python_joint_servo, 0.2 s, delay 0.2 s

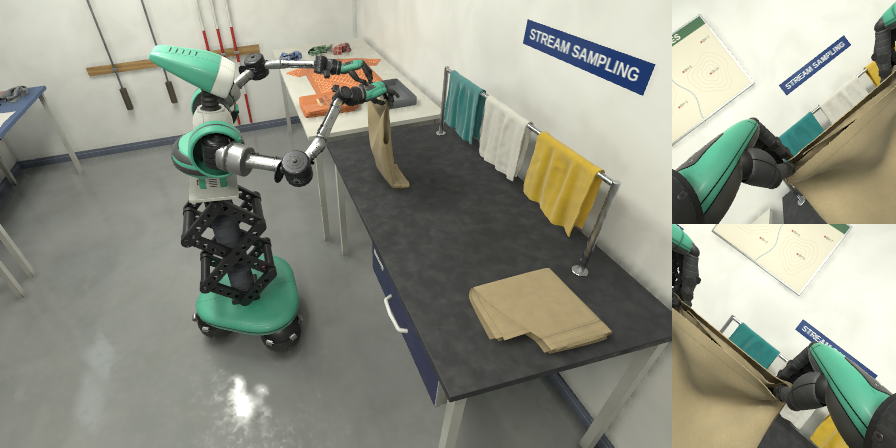R joints 85 36 -58 90 35 -50 41, 704 -92 1191, 63 18 -76, 73 21 65, 0, tips 16 39 125, 22 53 126, 4 49 126, -12 47 122, -28 83 110. L joints 118 46 -102 90 45 -32 61, 707 137 1194, 63 -17 -76, -73 21 -65, 0, tips 16 -37 125, 21 -51 126, 3 -47 125, -12 -47 122, -27 -49 110. Torso joints 251. Base. Camera 176 -1558 1830, 15 77 -62, 97 -24 -7
right.servo_j([1.492, 0.625, -1.009, 1.577, 0.607, -0.876, 0.719])
right.gripper.move(0.000)
right.move_thumb(0.016, 0.039, 0.125)
right.move_index(0.022, 0.053, 0.126)
right.move_middle(0.004, 0.049, 0.126)
right.move_ring(-0.012, 0.047, 0.122)
right.move_little(-0.028, 0.083, 0.110)
left.servo_j([2.058, 0.801, -1.773, 1.574, 0.791, -0.555, 1.067])
left.gripper.move(0.000)
left.move_thumb(0.016, -0.037, 0.125)
left.move_index(0.021, -0.051, 0.126)
left.move_middle(0.003, -0.047, 0.125)
left.move_ring(-0.012, -0.047, 0.122)
left.move_little(-0.027, -0.049, 0.110)
torso.move(0.251)
base.move(0.000, 0.000, 0.000)

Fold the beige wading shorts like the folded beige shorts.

right.servo_j([1.420, 0.711, -1.005, 1.751, 0.586, -0.955, 0.784])
right.move_thumb(0.021, 0.080, 0.101)
right.move_index(0.019, 0.027, 0.113)
right.move_middle(0.005, 0.035, 0.118)
left.servo_j([2.060, 0.894, -1.801, 1.745, 0.749, -0.623, 1.131])
left.move_thumb(0.021, -0.079, 0.100)
left.move_index(0.018, -0.027, 0.113)
left.move_middle(0.006, -0.035, 0.118)
left.move_little(-0.027, -0.050, 0.110)
